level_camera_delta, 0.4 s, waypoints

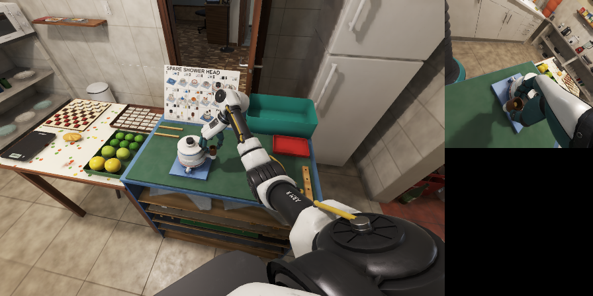R -42 572 528, 0 100 0, -95 0 -32, 31, tips 15 24 124, 23 70 125, 7 70 125, -9 40 66, -22 39 59. Base. Camera 701, 0 74 68, 100 0 0

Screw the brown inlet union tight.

R499501501500512500494t500500499i500495500m500493500r500500501l500500500 B500500500
